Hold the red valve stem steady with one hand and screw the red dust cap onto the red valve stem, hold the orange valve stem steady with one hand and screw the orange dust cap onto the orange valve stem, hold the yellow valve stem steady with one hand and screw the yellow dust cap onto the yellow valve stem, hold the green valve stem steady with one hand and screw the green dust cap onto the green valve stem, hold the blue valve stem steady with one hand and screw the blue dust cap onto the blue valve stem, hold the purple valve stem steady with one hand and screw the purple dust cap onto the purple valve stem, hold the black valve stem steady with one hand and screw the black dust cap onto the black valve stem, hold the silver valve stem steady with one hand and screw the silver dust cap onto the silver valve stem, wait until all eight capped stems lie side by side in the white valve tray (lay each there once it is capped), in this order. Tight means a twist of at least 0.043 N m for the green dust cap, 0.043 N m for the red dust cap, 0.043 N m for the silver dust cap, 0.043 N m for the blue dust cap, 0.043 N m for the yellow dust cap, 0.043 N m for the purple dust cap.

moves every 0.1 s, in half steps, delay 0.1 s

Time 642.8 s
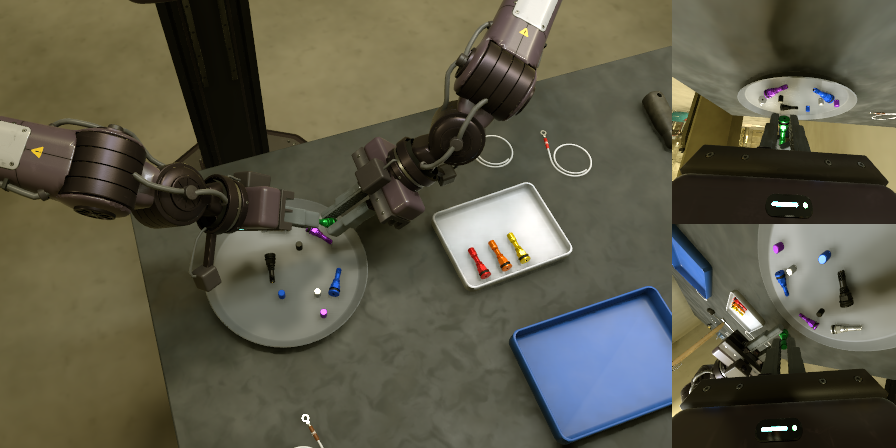C561 R495683352569568524432551552009e374620351 L501690354428565476532500405015e580623437

R501500504581578526500
R499500504581578526500
R500500502581578526500
R502500502581578526500e508520503
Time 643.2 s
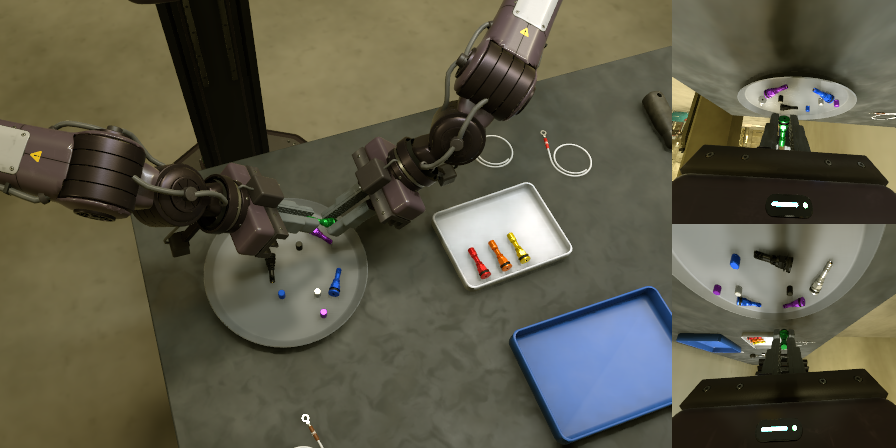C561 R495683352570568524475491597009e374626353 L500690354428565476531500405015e580623437

R502500502580578528500
R501500504581576526500
R501500504581578526500
R501500504580578528500
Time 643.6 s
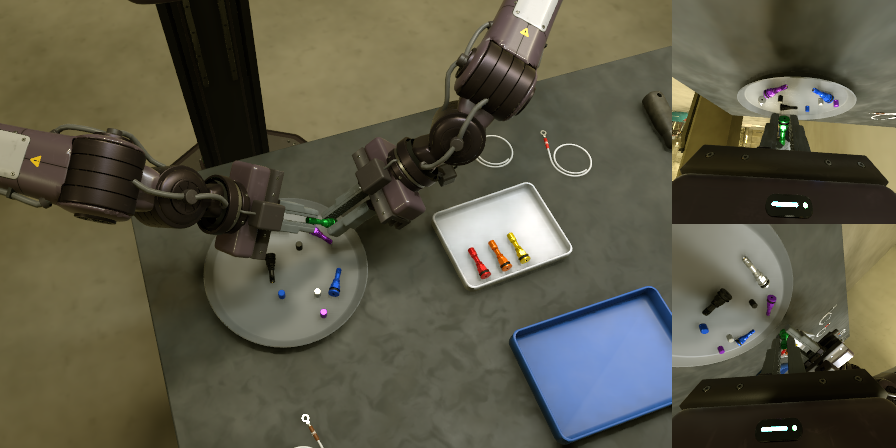C561 R495683352569568524537437569009e374631354 L501690354428565476532500405015e580623437

R502500502581578526500
R502500502575572523500e507520507
R500500502546544516500
hold
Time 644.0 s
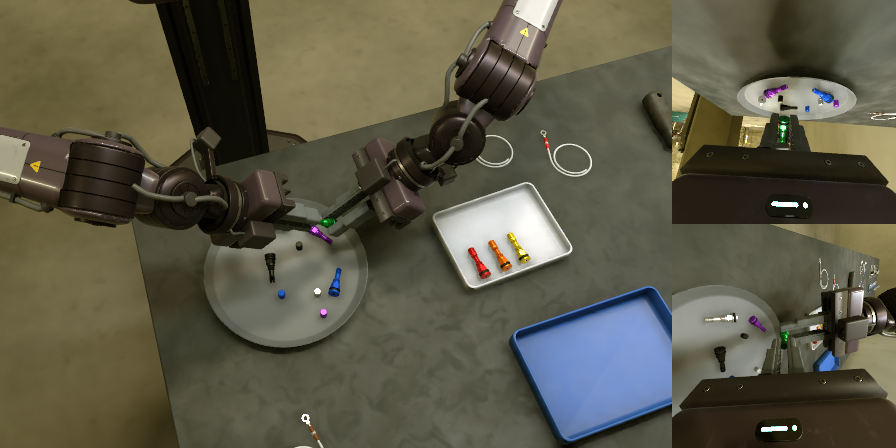C561 R495683352569568525569428505009e375635356 L501690353428565476532500405015e580622437

R501502504502502500500
hold
R500500502500500500515
R500500502500500500508
hold
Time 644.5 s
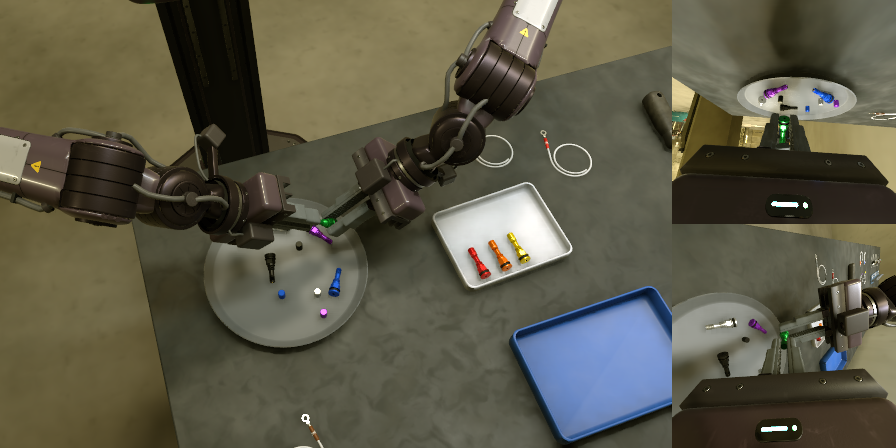C561 R495683352569568525569428504009e375635356 L501690353428565476532500405015e580623437

hold
hold
hold
R500498502492494497500
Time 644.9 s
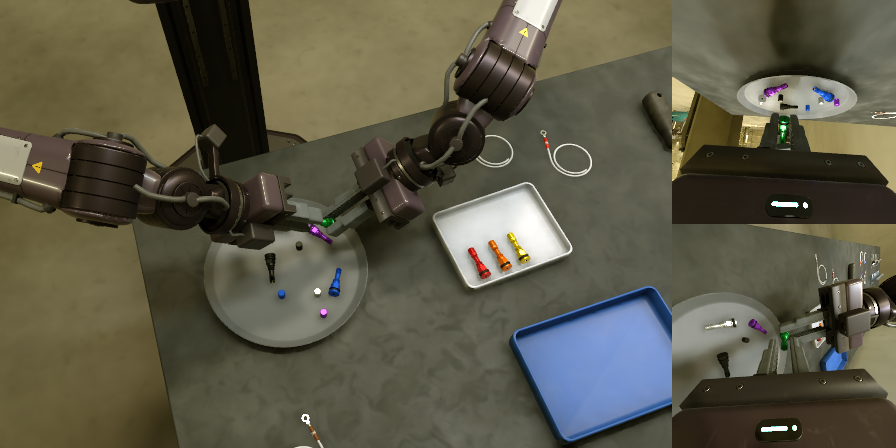C561 R495683352569568525569428504017e376635356 L500690353427564476531500405015e580623437

R498498502464466487500
R498498502435436478500
R498496502422424472500
R498498502420422472500e498474489
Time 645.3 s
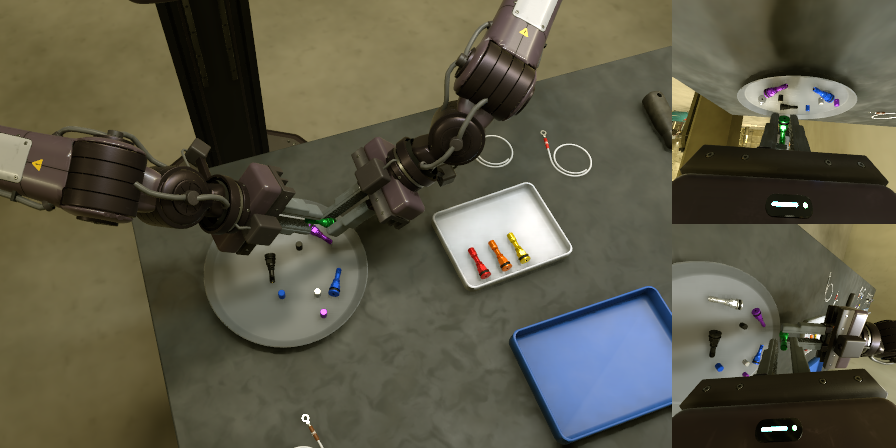C561 R495683352569568525545433558017e375632355 L500690353427564476532500405015e580623437

R498498502420422472500
R498496500420422472500
R498498502420422472500
R498498502420422472500
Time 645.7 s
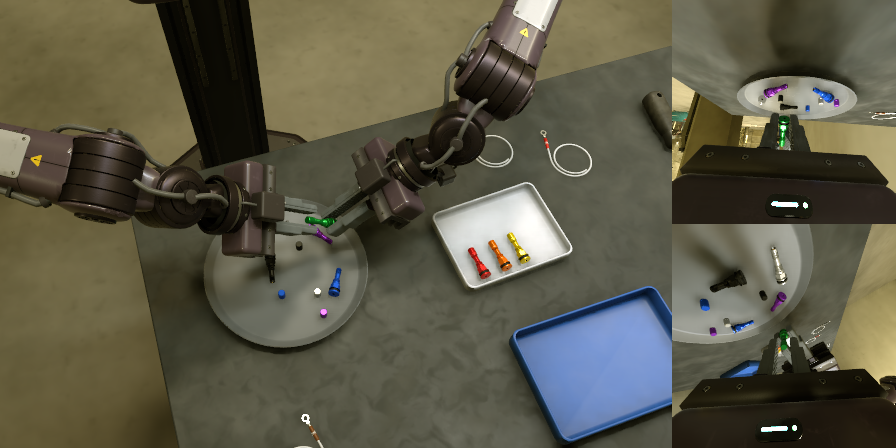C561 R495683352570567525484481597017e374627353 L500690353427564476532500405015e580623437

R498498502419422474500e504470489
R498498502419422474500
R498498502420422472500
R498498502420422472500
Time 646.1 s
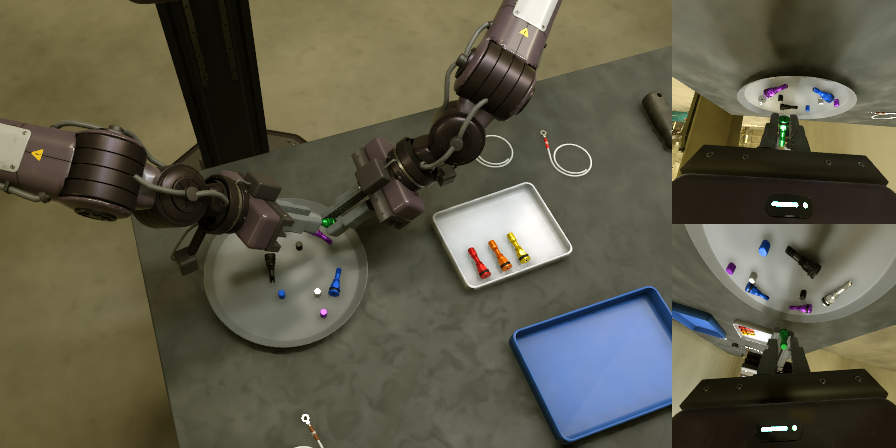C561 R495683352569568525435543563017e374621351 L500690353427564476532500405015e580623437

R498498502420422472500
R498498502420422472500e503472492
R498498502420422472500
R498498500420422472500
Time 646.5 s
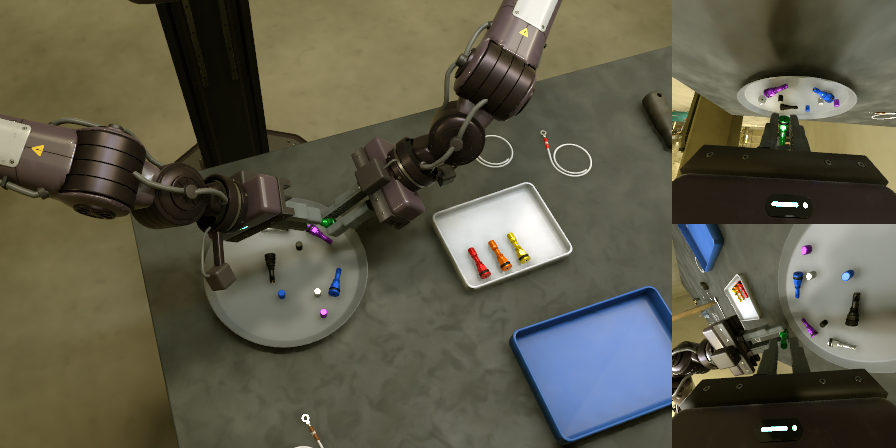C561 R495683352569568525435573482017e375615349 L500690353427564476532500405015e580623437

R498498502420422472500
R498498502420422472500
R498498502420422472500e509470494
R500498502420422472500
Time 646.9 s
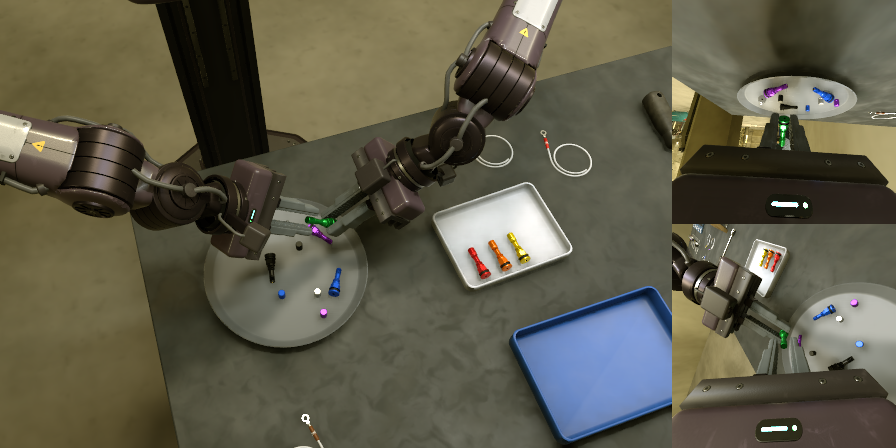C561 R495683352569568525483549414017e376610348 L500690353427564476532500405015e580623437

R500498502420422472500
R498498502418422471500
R498498502420422472500
R498498502425426475483e517470495
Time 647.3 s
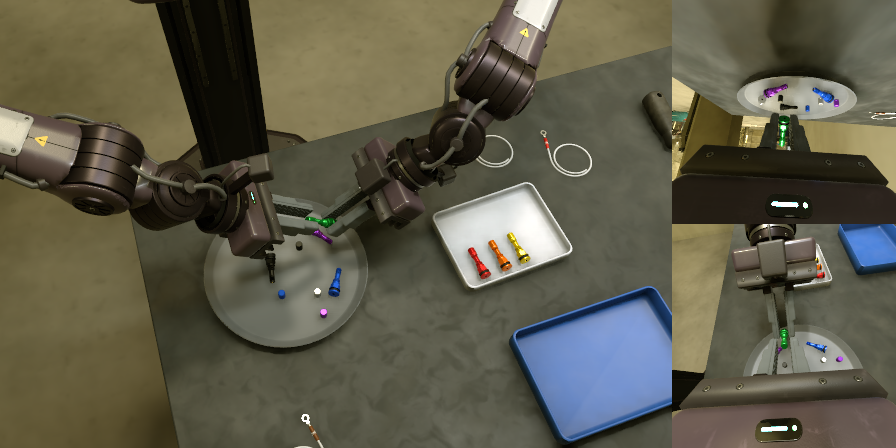C561 R495682352570568525544487411017e377604347 L500690353427564476532500405015e580622437

R498498500454456484500
R500498502485486495500
R498500502498498500500
hold
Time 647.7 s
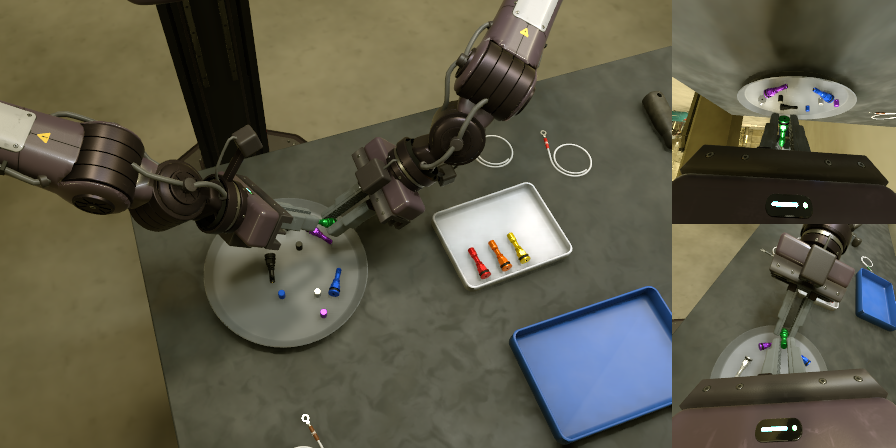C561 R495682352569568525559467426009e379601347 L500690354427564476531500405015e580623437

L498498502
R500498502506506501500
R500498502534534512500
R500498502565564524500
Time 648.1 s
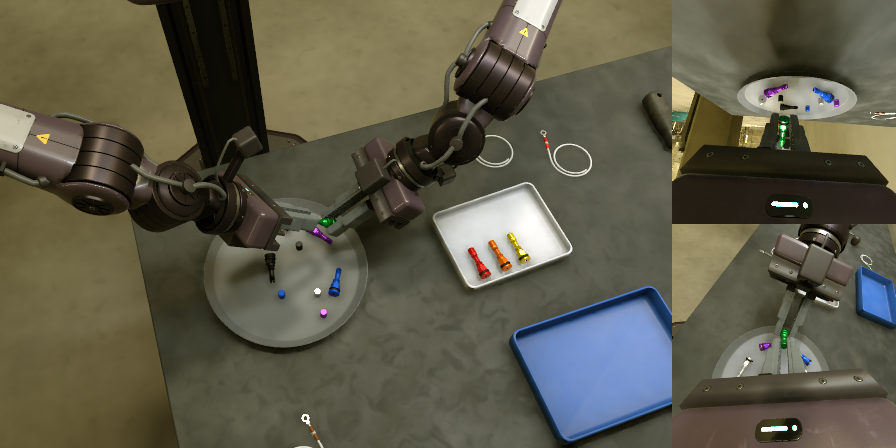C561 R495682352569568525551478417009e378602347 L500690354427564476532500405015e580623437

R498500502577576526500
R498500502579578526500
R498500502580578528500
R500500502580578528500e500522502
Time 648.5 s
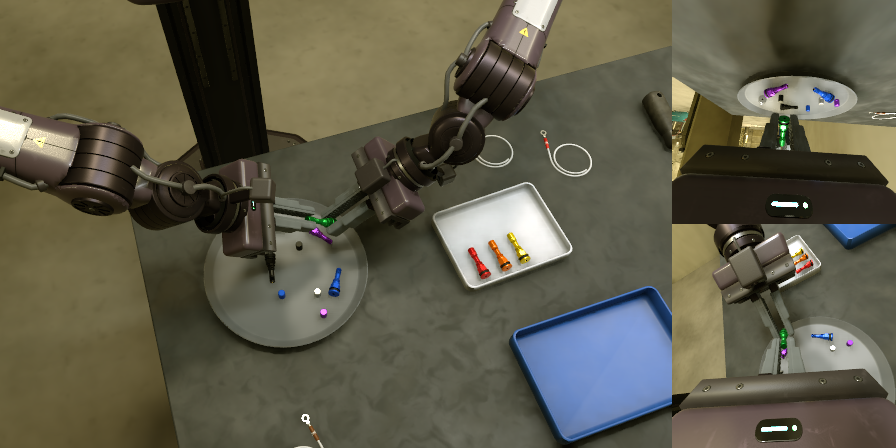C561 R495682352569568525493540409009e376609348 L500690354427564476531500405015e580623437

R500500502580578528500
R500500502580578528500
R500500502580578528500
R500500502581578526500
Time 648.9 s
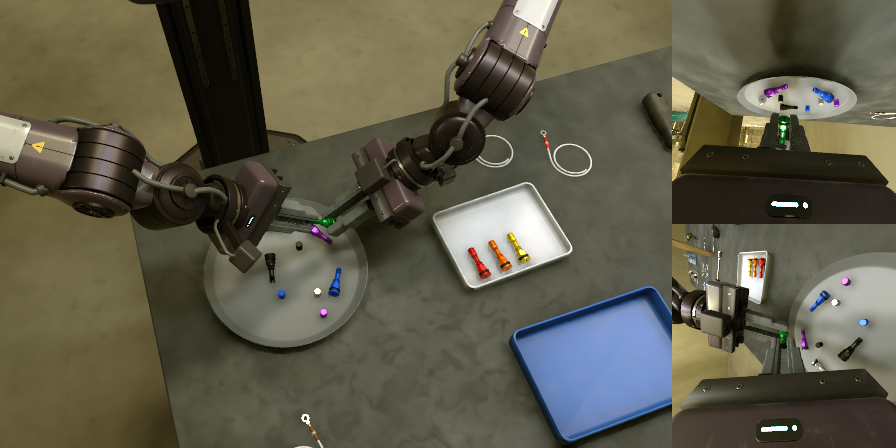C561 R495682352569568525440573468009e375615349 L500690354427564476532500405015e580623437

R500498502581580526500e499520504
R498498502580578528500
R500498502580578528500
R499500504580578528500
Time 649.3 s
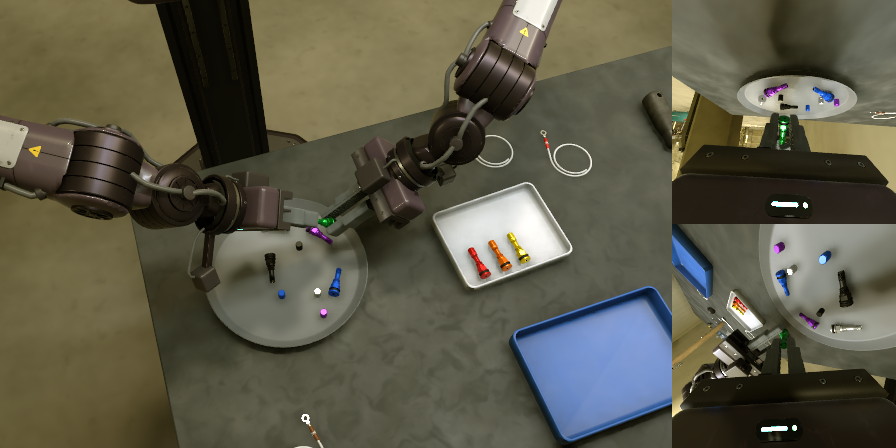C561 R495682352569568525432551552009e374620351 L500690354427564476532500405015e580623437

R500500502580578528500
R500500502581578526500
R500500502581578526500
R500500502580578528500e503518505
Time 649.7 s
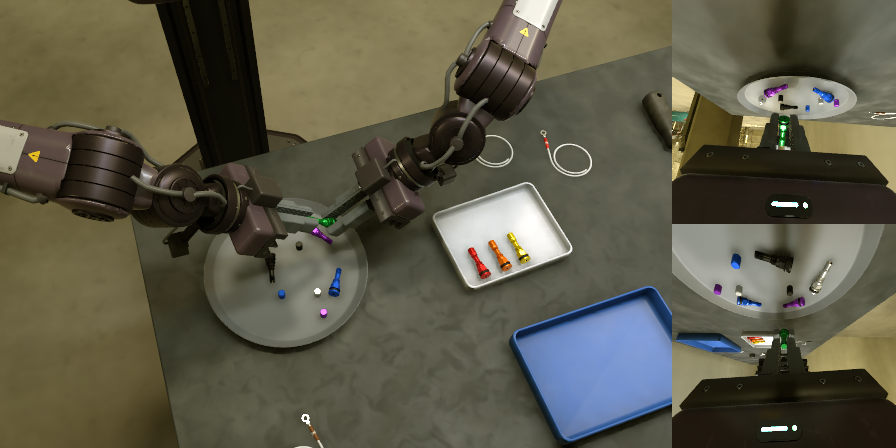C561 R495682352570568524475491596009e374626353 L500690354428564476532500405015e580623437

R500498502580578528500
R500498502581578526500
R499500504581578526500
R500500502580578528500
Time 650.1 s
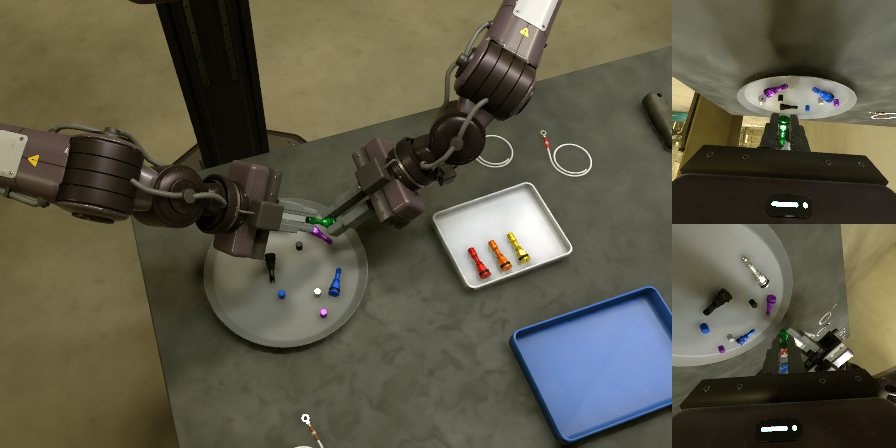C561 R495682352569568524537437568009e374631354 L500690354428564476532500405015e580623437

R500500502580578528500e507520505
R500500502575572525514
R500498502546544514508
hold
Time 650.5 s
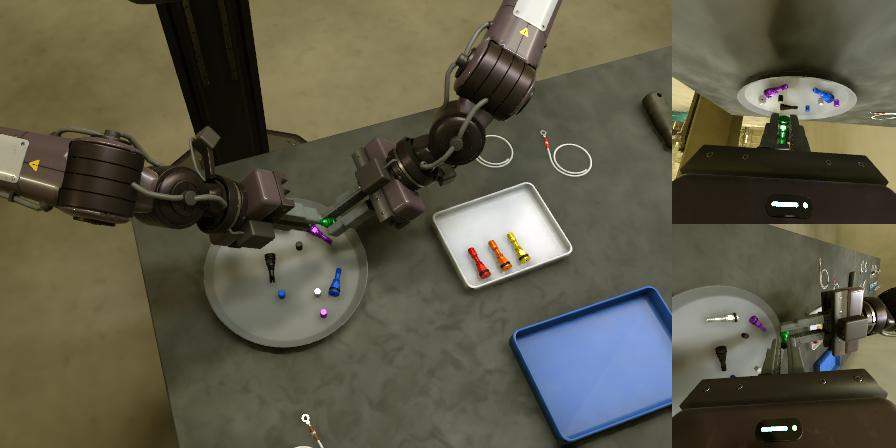C561 R495682352569568525569428505016e375635356 L500690354427564476532500405015e580623437

hold
R498500502500500500500
hold
R498498502494494499500
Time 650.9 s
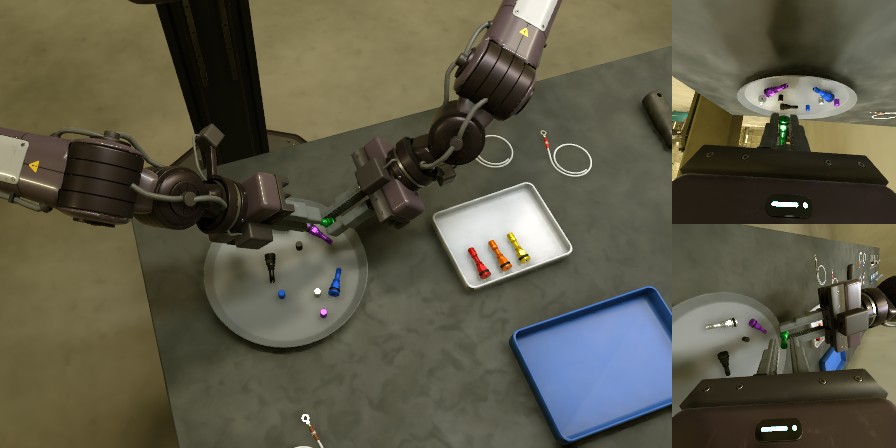C561 R495683352569568525569428504017e375635356 L500690353427564476531500405015e580623437

R500498502464466487500
R500498502433436476500
R498498502422424472500e498474489
R498498502420422472500
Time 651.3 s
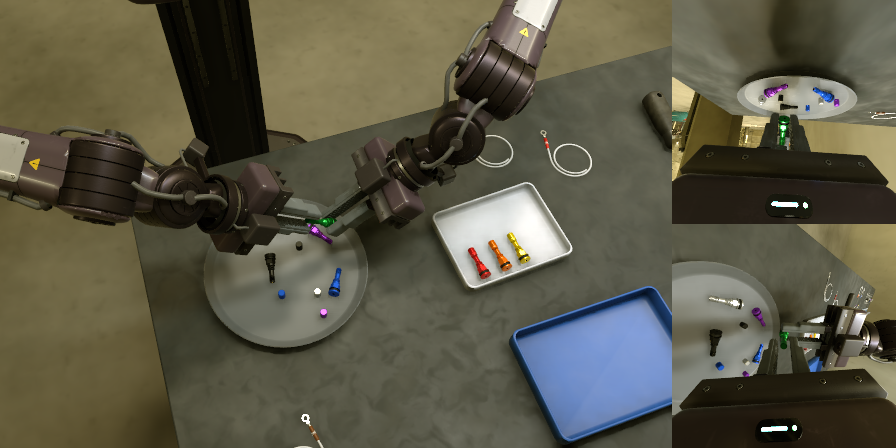C561 R495683352569568525545432558017e374632354 L500690354427564476532500405015e580623437

R498498502420422472500
R498500502420422472500
R500498502420422472500
R500498502420422472500e504472489
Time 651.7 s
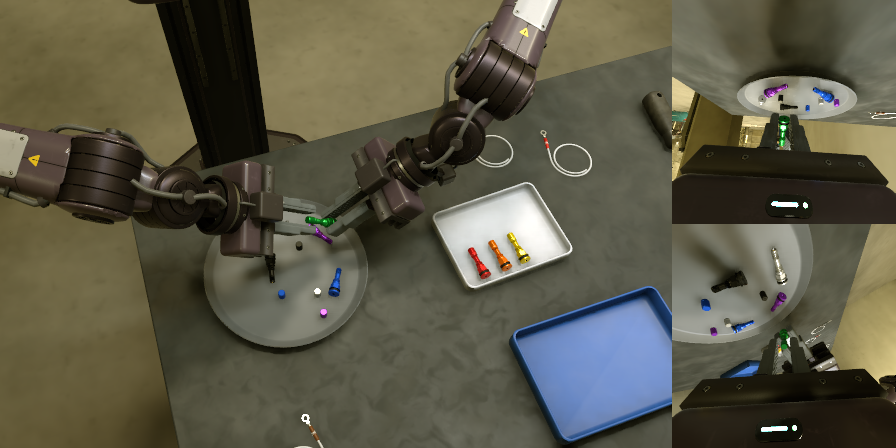C561 R495682352570567525484480597017e374627353 L500690354427564476532500405015e580623437

R498498502419422474500
R498498502417422473500
R498500502420422472500
R498500502420422472500
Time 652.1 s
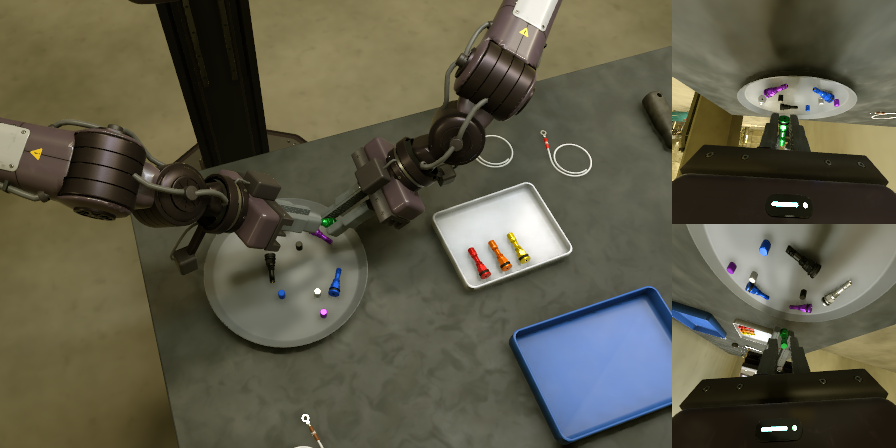C561 R495683352569568525435543563017e374621351 L500690354427564476532500405015e580623437

R498498502420422472500e503472492
R498498502420422472500
R500498500420422472500
R500498502420422472500
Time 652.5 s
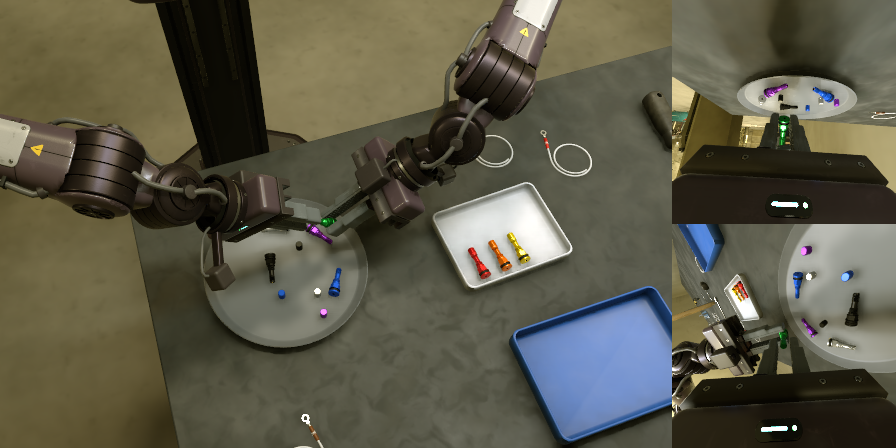C561 R495682352569568525435573482017e375616349 L500690354427564476532500405015e580622437

R498498502420422472500
R498498502420422472500e507470493
R500498502420422472500
R500498502420422472500
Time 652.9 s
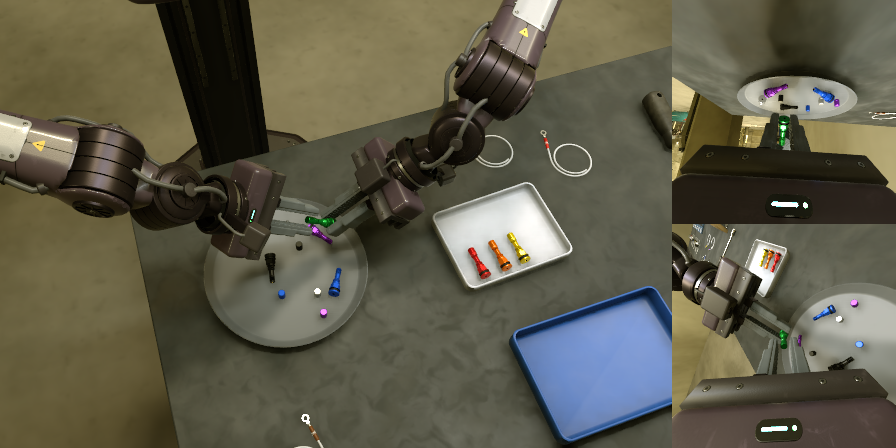C561 R495682352569568525483549414017e376609348 L500690354427564476532500405015e580623437

R499500504420422472500
R498500502420422472500
R498498502420422472500
R498498502425428475483e515468495
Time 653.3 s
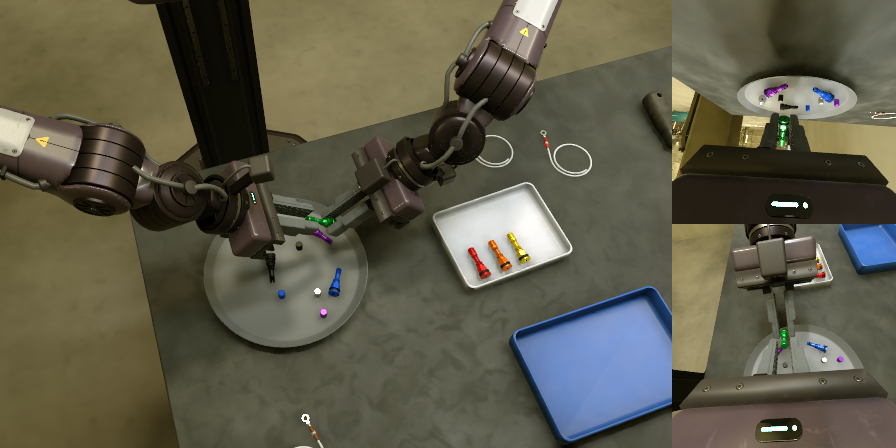C561 R495683352570568525544487411017e378604347 L500690354427564476532500405015e580623437

R498498502454454484500
R500498500485484495500
hold
R498498502
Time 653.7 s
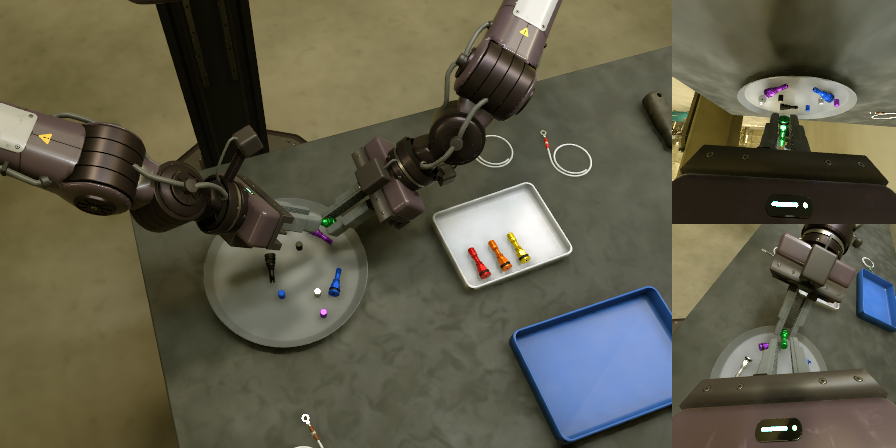C561 R495683352569568525559467426010e379601347 L500690353427564476532500405015e580623437

hold
hold
hold
R500500502534534512500
R500500502569568522500
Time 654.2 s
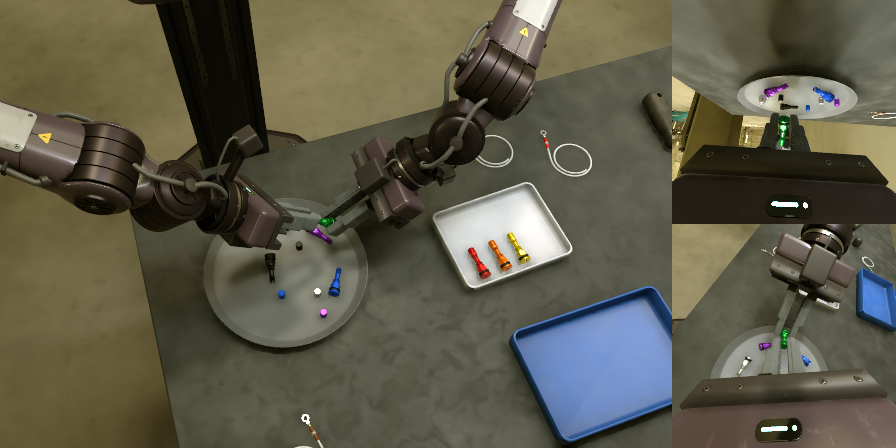C561 R495682352569568525556471423009e379602347 L500690354427564476531500405015e580623437

R498498502579578526500
R498498502580578528500
R498498502580578528500
R498500502581578526500e493524505
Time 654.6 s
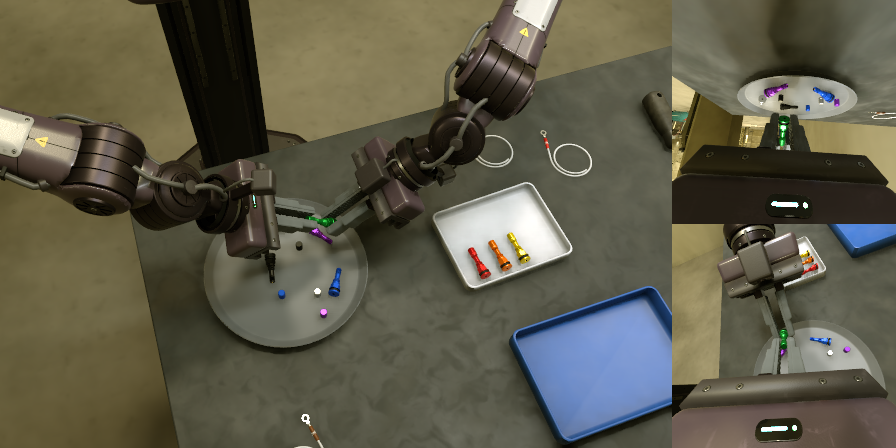C561 R495682352569568525501533406009e376609348 L500690354427564476531500405015e580623437

R498500502579578526500
R498498502580578528500
R500498502580578528500
R500498502580578528500
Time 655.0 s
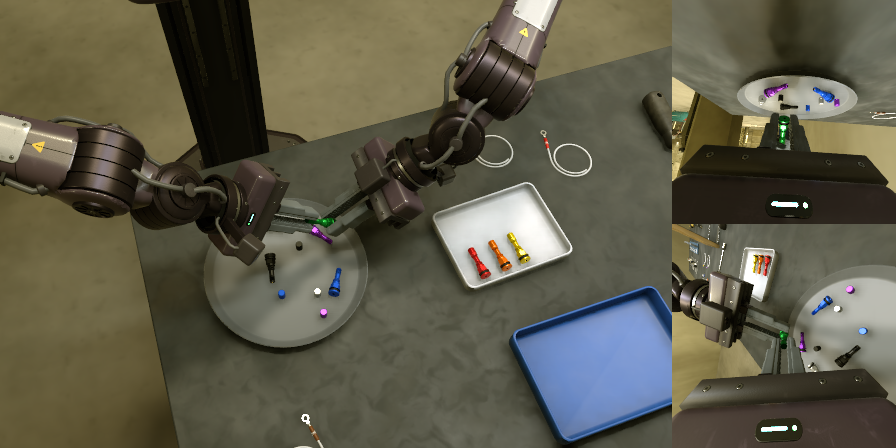C561 R495683352569568525444572458009e375615349 L500690354427564476531500405015e580623437

R498498502580578528500
R498498502581578526500e499518504
R498500502581578526500
R500498502580578528500
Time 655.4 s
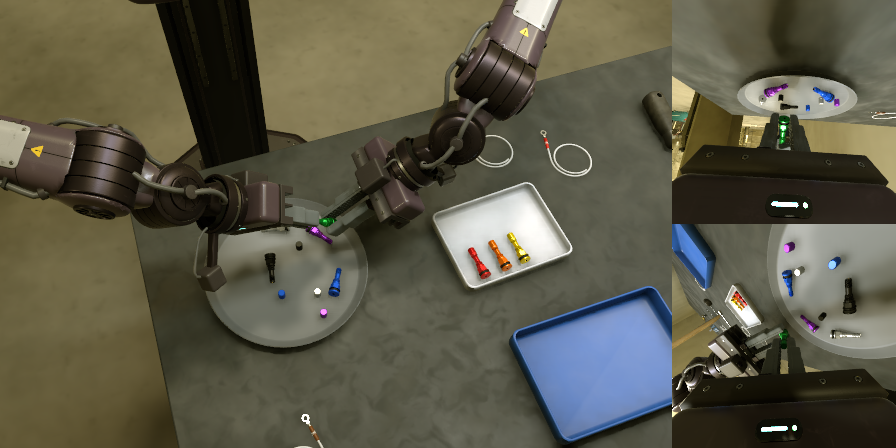C561 R495683352570567524430557542009e374620351 L500690354427564476531500405015e580623437

R500498502580578528500
R500498502581578526500
R498500502581578526500
R498498502580578528500
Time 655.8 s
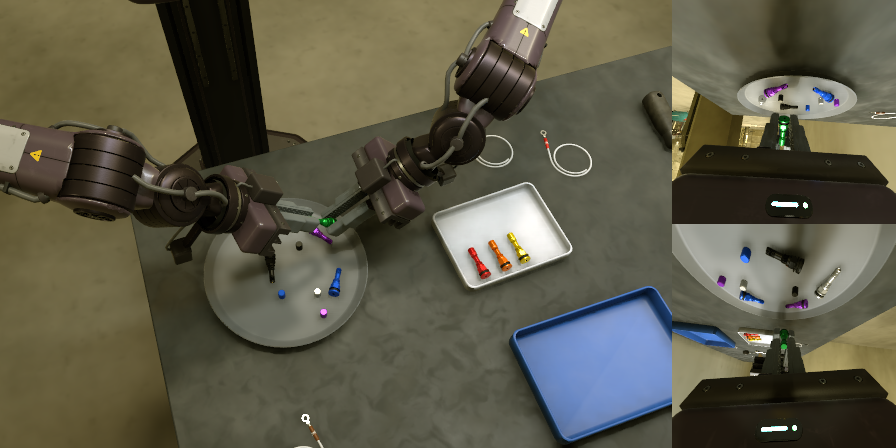C561 R495683352570568524468499595009e374626353 L500690354427564476532500405015e580623437

R498498502580578528500e505520505
R500498502581578526500
R500498502581578526500
R500498502580578528500e505518505
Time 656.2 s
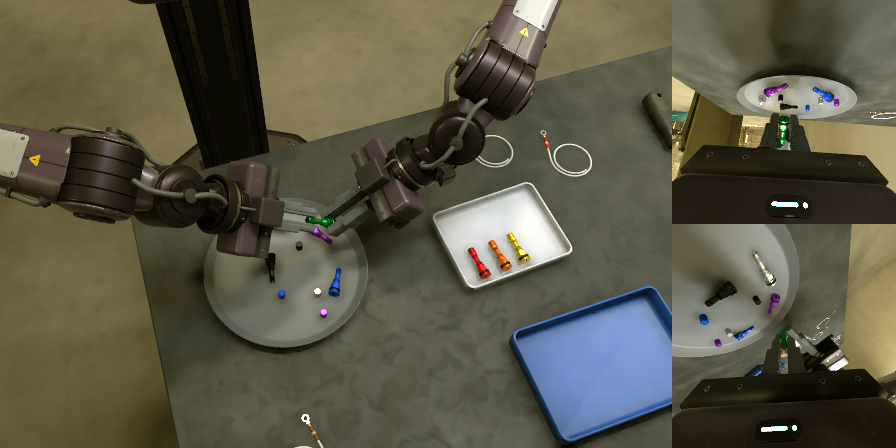C561 R495683352569568524530442576009e374632354 L500690353427564476532500405015e580623437

R498498502580578528500
R498498502575574525514
R498500502546546514508
hold
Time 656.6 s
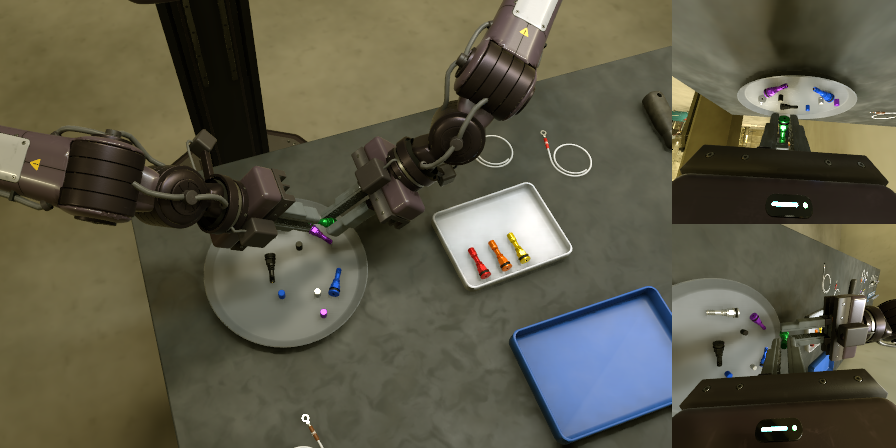C561 R495683352569568524568428508009e375635356 L500690354427564476532500405015e580623437

R498498502502502500500
hold
R500498502
hold
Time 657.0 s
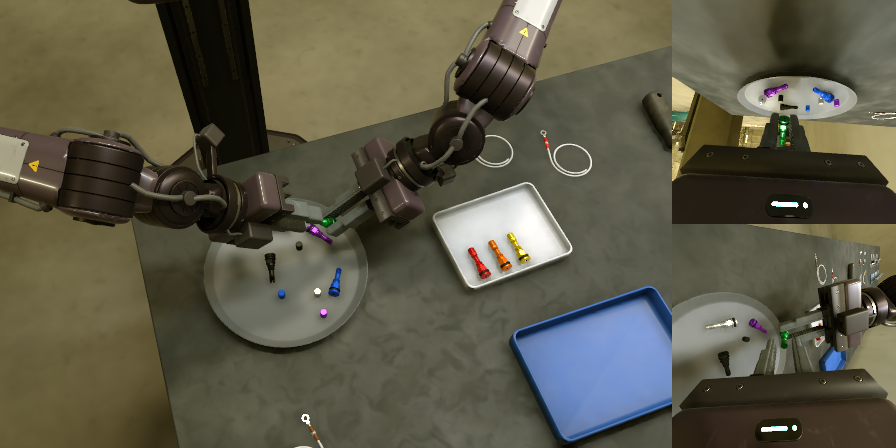C561 R495683352569568524569428504017e375635356 L500690354427564476532500405015e580623437

hold
R500498502494494497500
R500498502466466488500
R498500502435436478500
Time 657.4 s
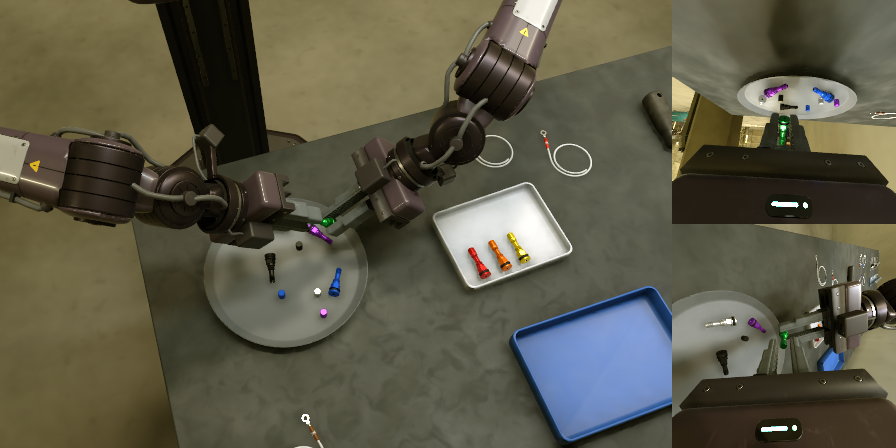C561 R495683352569568525565426520017e375635356 L500690354427564476532500405015e580623437

R498500502421424474500
R498498502420422472500e498472489
R498498502420422472500
R498498502420422472500
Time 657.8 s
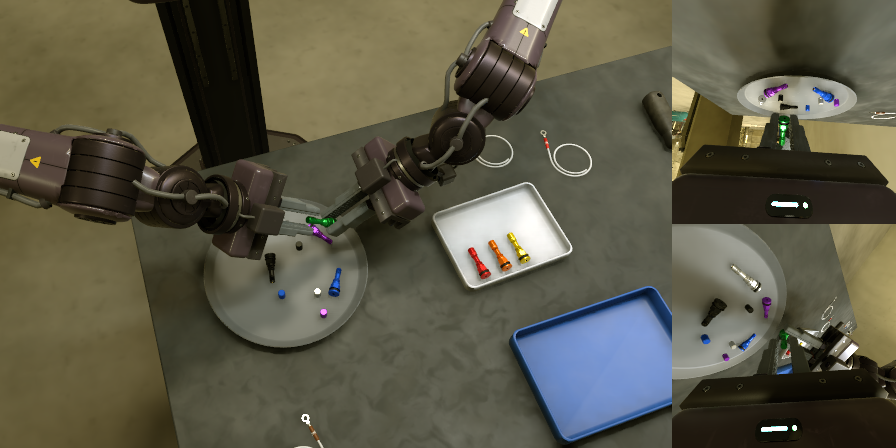C561 R495683352569568525517452586017e374629354 L500690353427564476532500405015e580622437

R498498502420422472500
R498498502418422471500
R499500504418422471500e504472489
R500498502419422474500
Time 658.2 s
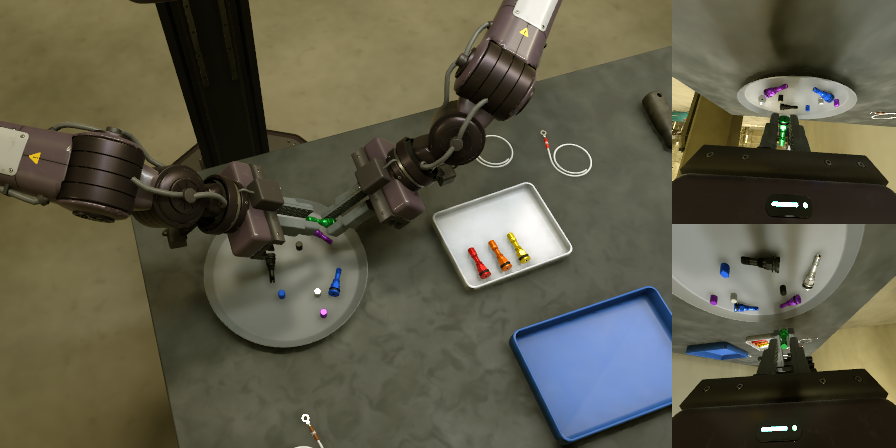C561 R495683352570567525456514589017e374624352 L500690354427564476532500405015e580623437

R498498500419422474500
R498498502420422472500
R498500502420422472500
R498500502420422472500
